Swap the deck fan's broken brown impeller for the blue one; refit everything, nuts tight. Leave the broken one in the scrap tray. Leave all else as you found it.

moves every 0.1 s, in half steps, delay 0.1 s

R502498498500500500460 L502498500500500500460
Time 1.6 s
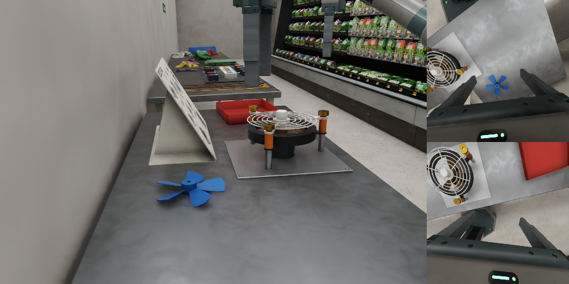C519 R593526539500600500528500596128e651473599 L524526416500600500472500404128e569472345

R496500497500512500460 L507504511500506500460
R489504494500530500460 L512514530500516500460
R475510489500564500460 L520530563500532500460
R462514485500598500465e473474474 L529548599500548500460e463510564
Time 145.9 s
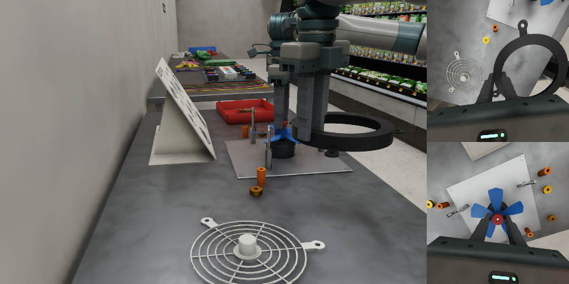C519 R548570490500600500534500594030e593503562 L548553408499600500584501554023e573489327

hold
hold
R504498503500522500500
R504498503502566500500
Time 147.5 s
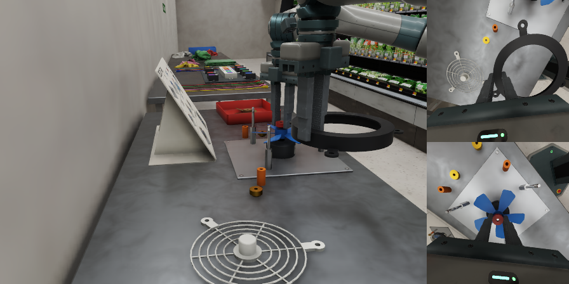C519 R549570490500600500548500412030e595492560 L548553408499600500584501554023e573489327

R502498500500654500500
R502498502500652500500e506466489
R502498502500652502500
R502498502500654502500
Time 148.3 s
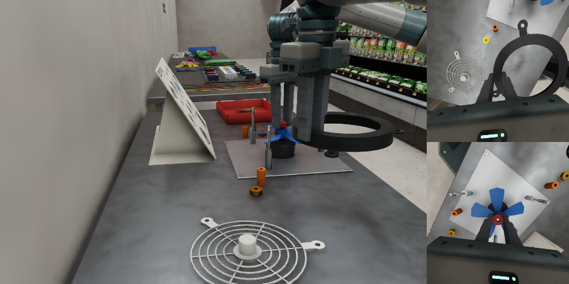C519 R549570489500600500405500467030e597481556 L548553408499600500584501554023e573489327

R501498504500632500500e505464478
R501498504502586500500
hold
R502498502502514500500
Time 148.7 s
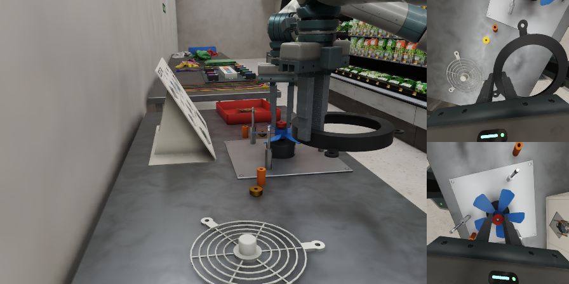C519 R549570489500600500406500533030e598476554 L548553408499600500584501554023e573489327

hold
hold
hold
R502498502500500502512
hold
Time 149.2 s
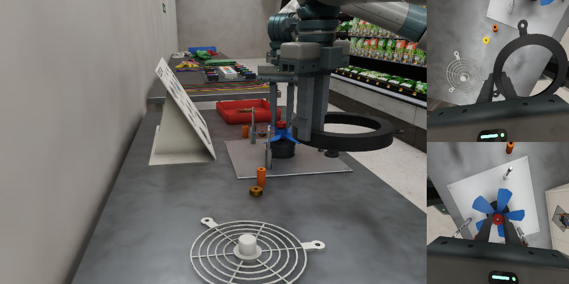C519 R549570489500600500407500536030e598476553 L548553408499600500584501554023e573489327

hold
R504498503
R504498501500494500534
R504498501500458500500
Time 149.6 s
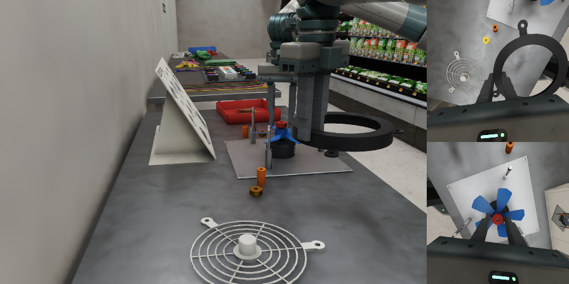C519 R548570490500600500407500536056e598475554 L548553408499600500584501554023e573489327

R504498501500412500500
R504500503500374500500
R504498503500356500500
R504500503500350500500
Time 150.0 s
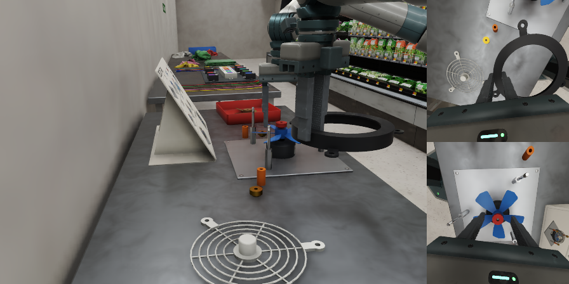C519 R549570489500600500401500488076e597481556 L548553408499600500584501554023e573489327

R502498500500350500500
R502498500500350500500
R504498501500350500500e493534509
R504498503500350502500
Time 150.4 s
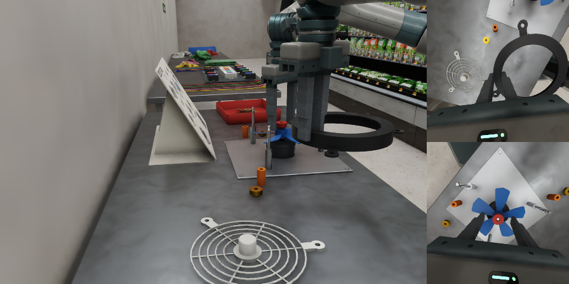C519 R549570489500600500444500417076e596487559 L548553408499600500584501554023e573489327

R504498503500350502500
R502498502500348502500
R502498502500348500500
R502500502500348500500e493530505
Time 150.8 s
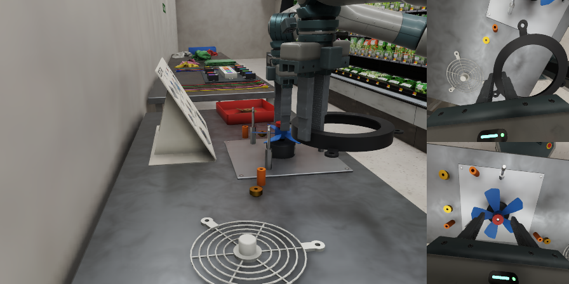C519 R549570490500600500526500403076e595492561 L548553408499600500584501554023e573489327

R502500502500350500500
R502498502500350500500
R502498502500350500500
R502498502500350500500
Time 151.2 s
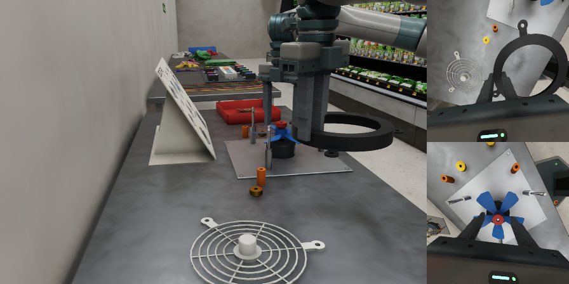C519 R549570490500600500590500456076e594497562 L548553408499600500584501554023e573489327

R502498500500350500500e496522501
R502498500500348500500
R502498500500348500500
R502498500500348500500
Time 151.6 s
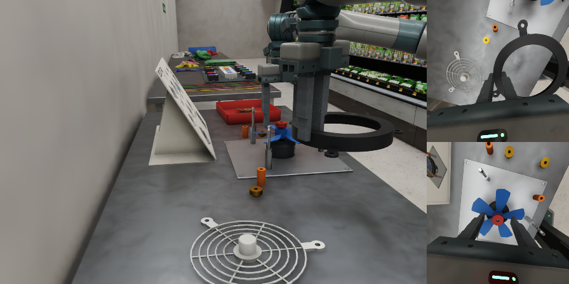C519 R549570490500600500592500539076e594500562 L548553408499600500584501554023e573489327

R502500500500354500460
R502500500500392500460
R502498500500438500460
R502498500500476500465
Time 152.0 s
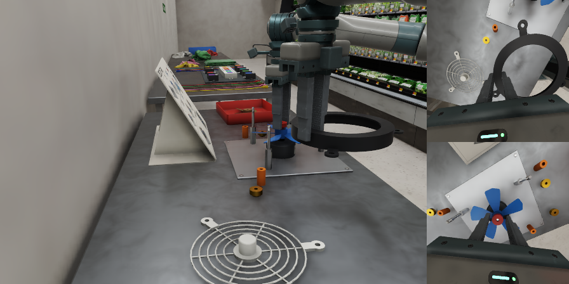C519 R548570490500600500542500591031e593504562 L547553408499600500584501554023e573489327

R504498503500498500500
R504498503500542500500e501486496
R504498503500590500500
R504498503500628500500
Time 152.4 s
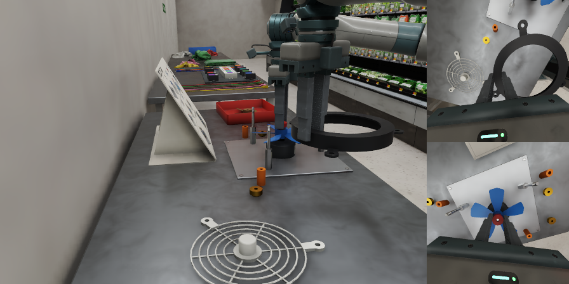C519 R548570490500600500547500588030e594502562 L548553408499600500584501554023e573489327

R504498503500644500500
R504498503500648500500
R504498503500650500500
R504498501500650500500
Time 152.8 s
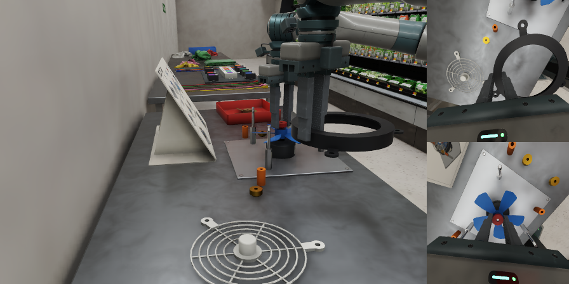C519 R549570490500600500596500528030e594499562 L548553408499600500584501554023e573489327

R504498501500652500500e501474492
R504498501500652500500
R502498500500652500500
R502498500500652500500
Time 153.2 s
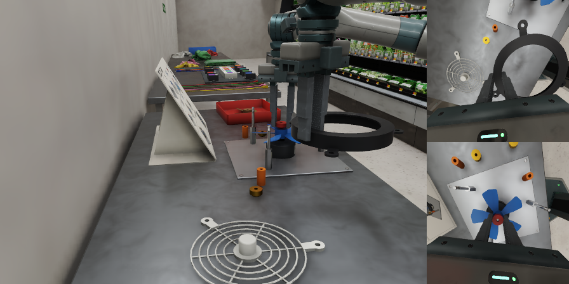C519 R549570490500600500584500446030e595495561 L548553408499600500584501554023e573488327

R502498500500652500500e503474490
R502498500500652500500
R502498500500650500500
R500498502500650500500
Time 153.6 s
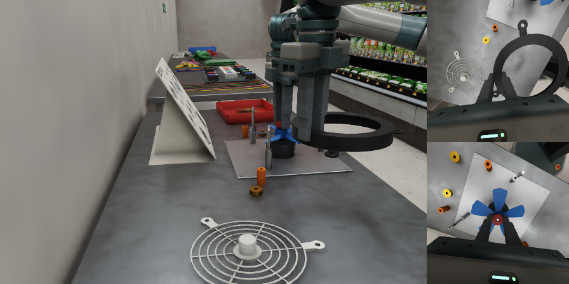C519 R549570490500600500514500401030e595491560 L548553408499600500584501554023e573489327

R500498502500650500500e504468486
R500498502500652500500
R500498502500652500500
R500498502500652500500
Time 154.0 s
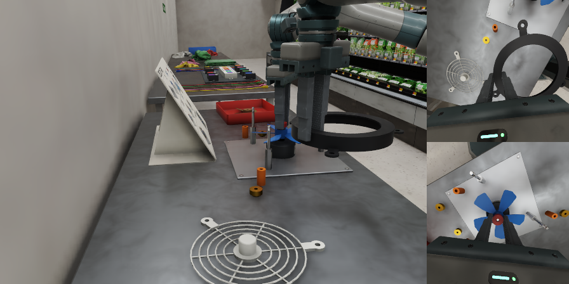C519 R549571489500600500435500424030e596485558 L548553408499600500584501554023e573489327

R500498502500652500500
R499498504500652500500
R501498504500646500500
R501498504500608500500e505468480
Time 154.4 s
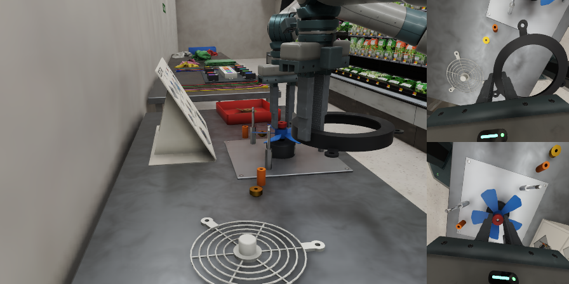C519 R549571489500600500400500500030e598479555 L548553408499600500584501554023e573489327

R501498504502562500500
hold
hold
hold
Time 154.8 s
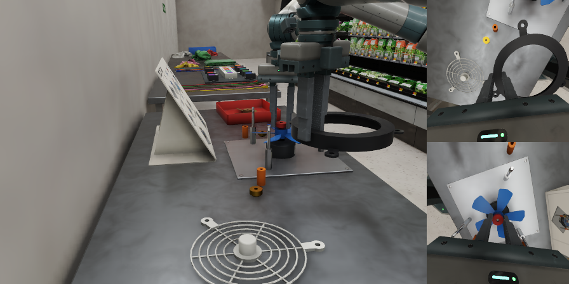C519 R549571489500600500407500536030e598476554 L548553408499600500584501554023e573489327

hold
R501498504500500500512
hold
hold
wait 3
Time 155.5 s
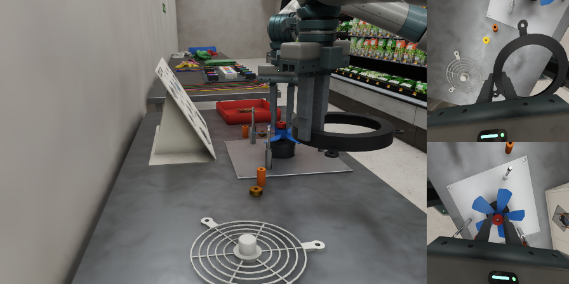C519 R548571489500600500407500537040e598476554 L548553408499600500584501554023e573489327

hold
R504498501
R504498501500478500534
R504498501500434500500
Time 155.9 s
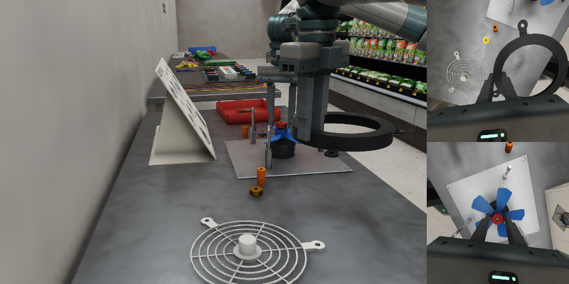C519 R548571490500600500407500536056e598476554 L548553408499600500584501554023e573489327

R504498501500390500500
R504498501500364500500
R504498501500354500500
R504498503500350502500
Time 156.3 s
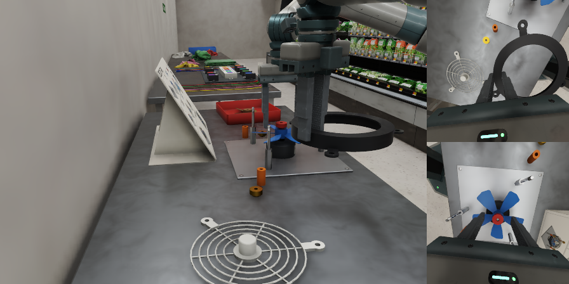C519 R549570489500600500402500478076e597482557 L548553408499600500584501554023e573489327

R504498503500348502500
R504498503500348500500e492534511
R502498500500350500500
R502500500500350500500
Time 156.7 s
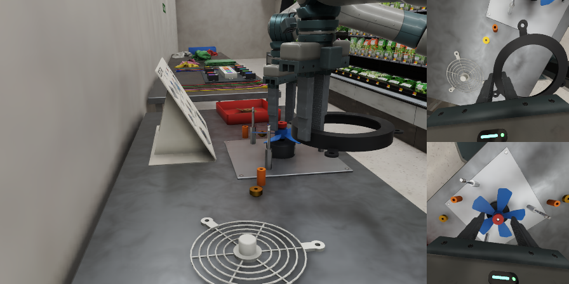C519 R549570490500600500453500412076e596488559 L548553408499600500584501554023e573489327

R502500502500350500500
R504498503500350500500
R503498504500350500500
R502498502500348500500e495528505
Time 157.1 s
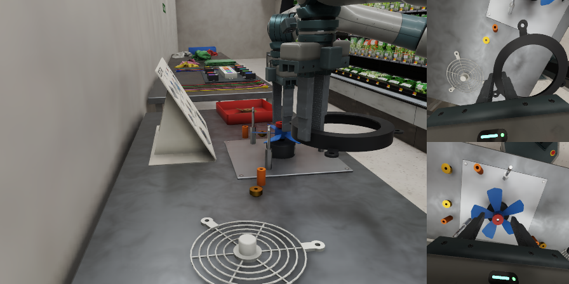C519 R549570490500600500535500406076e595494561 L548553408499600500584501554023e573489327

R502498502500348500500
R502498502500348500500
R502498500500350500500
R502500500500350500500e496524503
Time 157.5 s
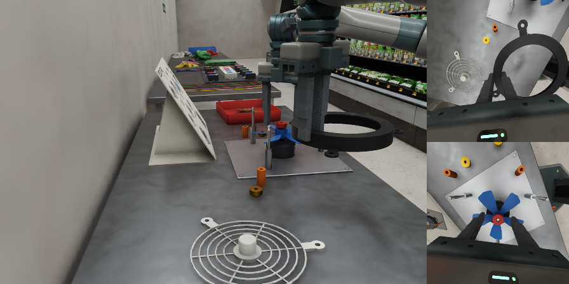C519 R549570490500600500594500466076e594498562 L548553408499600500584501554023e573489327

R502498500500350500500
R502500502500348500500
R502498500500348500500
R502498500500350500500
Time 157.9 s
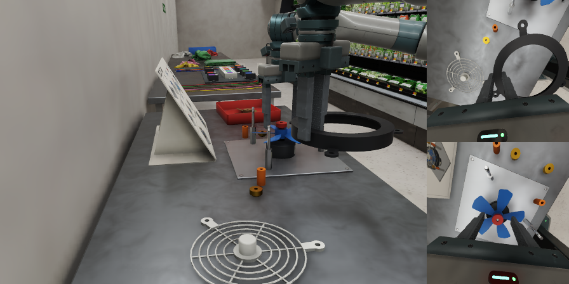C519 R549570490500600500588500548076e594501562 L548553408499600500584501554023e573489327

R502498500500372500460e496518499
R502498500500416500460
R502498502500458500460
R502498502500486500464
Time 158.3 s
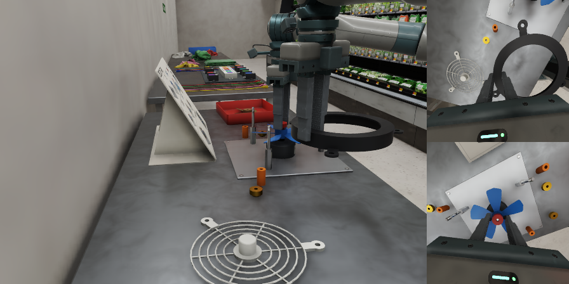C519 R548570490500600500540500592031e593503562 L548553408499600500584501554023e573489327

R504498503
hold
R504498503500522500500
R504498503500566500500
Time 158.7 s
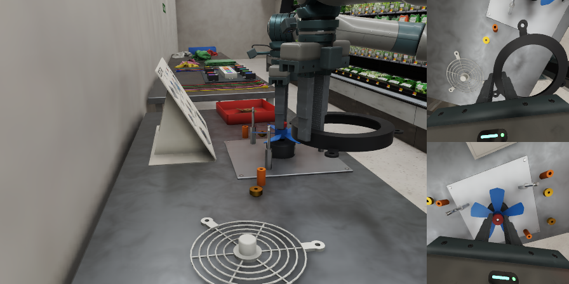C519 R548570490500600500537500593030e593503562 L548553408499600500584501554023e573489327

R504498503500608500500
R504498503500636500500e501480494
R504498503500646500500
R504498503500650500500
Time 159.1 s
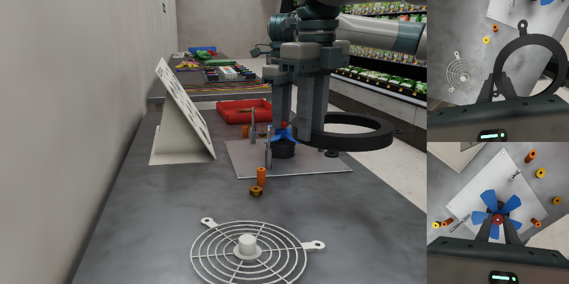C519 R548570490500600500582500557030e594501562 L548553408499600500584501554023e573489327

R504498503500650500500
R504498503500650500500e501476492
R504498501500650500500
R504498501500650500500
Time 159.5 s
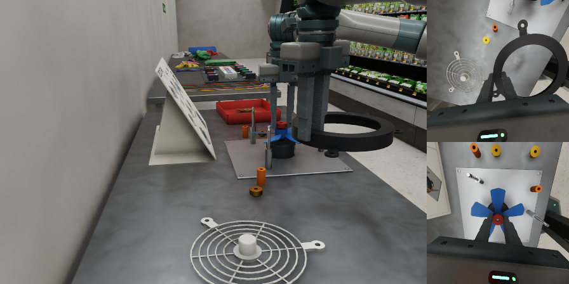C519 R549571490500600500597500476030e594497561 L548553408499600500584501554023e573489327

R502498500500650500500
R502498500500650500500
R502498500500650500500e503474492
R502498500500650500500
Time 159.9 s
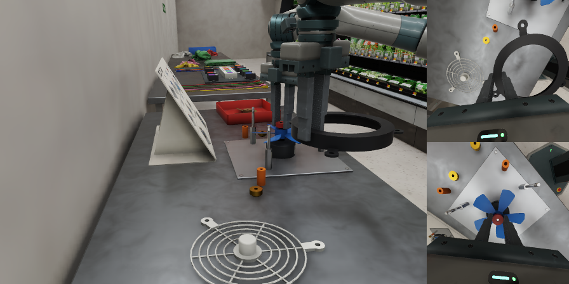C519 R549571490500600500546500411030e595493560 L548553408499600500584501554023e573489327

R502498502500650500500
R502498502500650502500
R502498502500650502500e506468489
R500498502500650502500
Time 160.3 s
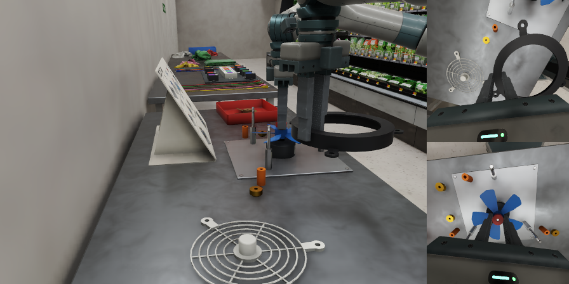C519 R549571489500600500464501407030e596488559 L548553408499600500584501554023e573489327

R500498502500650502500
R500498502500624502500
R502498502500580502500
hold
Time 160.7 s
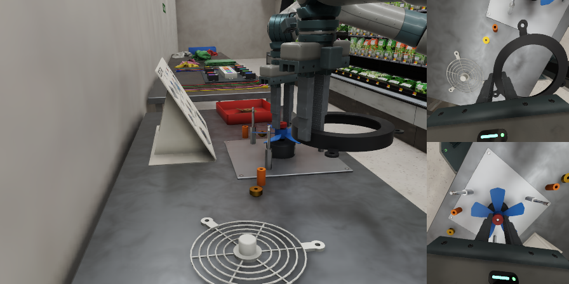C519 R549571489500600500409500458031e597483557 L548553408499600500584501554023e573489327

hold
hold
hold
R502498502500502500516
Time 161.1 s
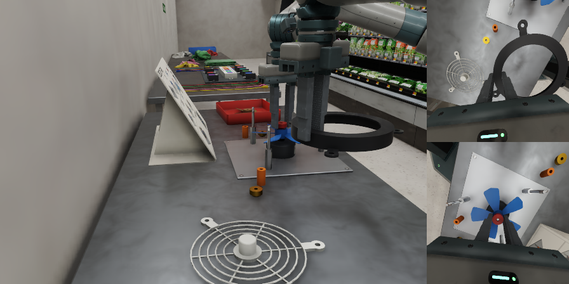C519 R549571489500600500406500467031e597483557 L547553408499600500584501554023e573489327

hold
hold
hold
R504496501
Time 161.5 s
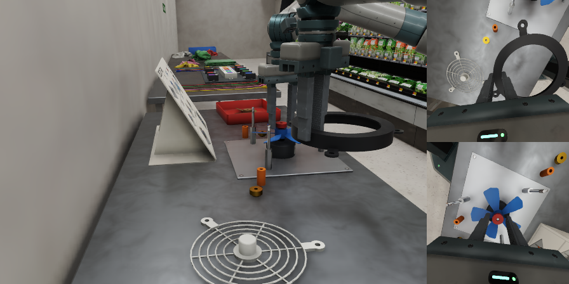C519 R549571490500600500405500468047e597483557 L548553408499600500584501554023e573489327

R504478501
R506458501
R513444510500496500500
R527446522500488500491
R558466546500474500500
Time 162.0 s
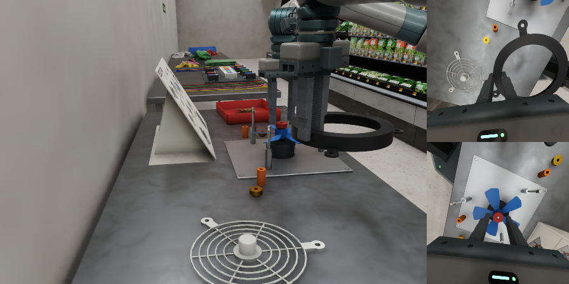C519 R550564490500600500406500467042e599479559 L548553408499600500584501554023e573489327

R587490570500460500500
R611514591500450500500e575510605
R620530597500446500500e582522610
R611538588500450498500e576528599
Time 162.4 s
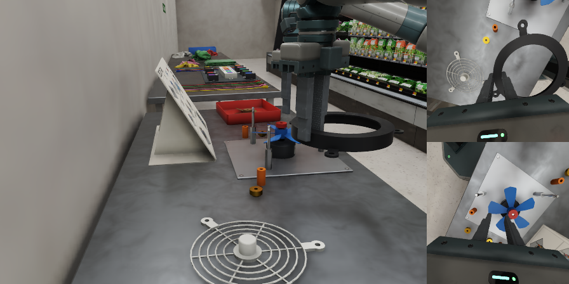C519 R563563502499600500415499447038e611479574 L548553408499600500584501554023e573489327

R591544571500458498500e562534579
R562554549500472498500
R538562529500484498500
R520554515
